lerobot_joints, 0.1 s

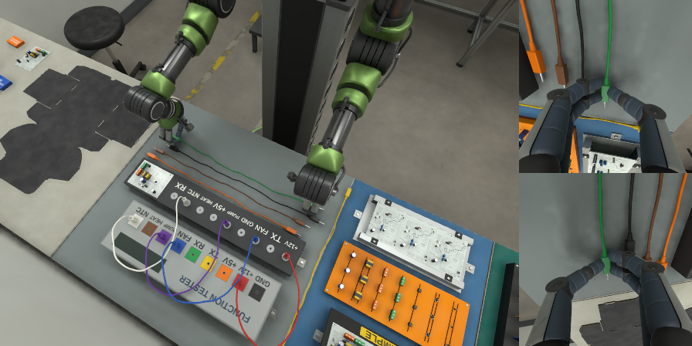R joints 2 -14 94 -4 -114 1, 311 -248 20, 10 -9 -99, 99 -3 11, 5, tips 0 -10 143, 12 12 146, -12 12 146. L joints 2 -13 93 -5 -114 1, 313 251 19, 11 9 -99, -99 -3 -11, 5, tips 0 11 143, 12 -11 146, -12 -11 146. Torso joints 777. Base. Camera 612 238 796, -37 -21 -91, -47 88 -1
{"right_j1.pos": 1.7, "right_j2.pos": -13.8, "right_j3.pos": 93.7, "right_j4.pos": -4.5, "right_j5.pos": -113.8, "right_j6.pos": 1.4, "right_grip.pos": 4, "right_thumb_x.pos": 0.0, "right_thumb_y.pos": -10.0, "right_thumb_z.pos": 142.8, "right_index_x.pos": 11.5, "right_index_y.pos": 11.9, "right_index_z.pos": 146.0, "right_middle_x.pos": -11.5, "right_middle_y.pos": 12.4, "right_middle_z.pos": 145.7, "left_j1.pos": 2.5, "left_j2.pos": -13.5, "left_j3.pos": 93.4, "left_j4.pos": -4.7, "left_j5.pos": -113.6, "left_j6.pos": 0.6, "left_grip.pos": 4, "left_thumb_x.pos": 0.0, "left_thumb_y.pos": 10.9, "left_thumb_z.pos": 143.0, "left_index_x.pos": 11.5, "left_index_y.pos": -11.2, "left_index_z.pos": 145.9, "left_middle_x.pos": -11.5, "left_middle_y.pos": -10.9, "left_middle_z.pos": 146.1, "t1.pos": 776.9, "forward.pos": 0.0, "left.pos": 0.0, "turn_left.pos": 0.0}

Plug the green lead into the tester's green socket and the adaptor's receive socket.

{"right_j1.pos": 1.1, "right_j2.pos": -17.2, "right_j3.pos": 100.7, "right_j4.pos": -4.2, "right_j5.pos": -113.6, "right_j6.pos": 2.0, "right_grip.pos": 0, "right_thumb_x.pos": 0.0, "right_thumb_y.pos": 20.7, "right_thumb_z.pos": 123.5, "right_index_x.pos": 11.5, "right_index_y.pos": -15.5, "right_index_z.pos": 132.0, "right_middle_x.pos": -11.5, "right_middle_y.pos": -13.9, "right_middle_z.pos": 132.2, "left_j1.pos": 1.9, "left_j2.pos": -16.7, "left_j3.pos": 100.3, "left_j4.pos": -4.5, "left_j5.pos": -113.8, "left_j6.pos": 1.2, "left_grip.pos": 0, "left_thumb_x.pos": 0.0, "left_thumb_y.pos": -19.7, "left_thumb_z.pos": 123.1, "left_index_x.pos": 11.5, "left_index_y.pos": 16.2, "left_index_z.pos": 130.7, "left_middle_x.pos": -11.5, "left_middle_y.pos": 16.4, "left_middle_z.pos": 130.8, "t1.pos": 777.4, "forward.pos": 0.4, "left.pos": 0.1, "turn_left.pos": 0.0}
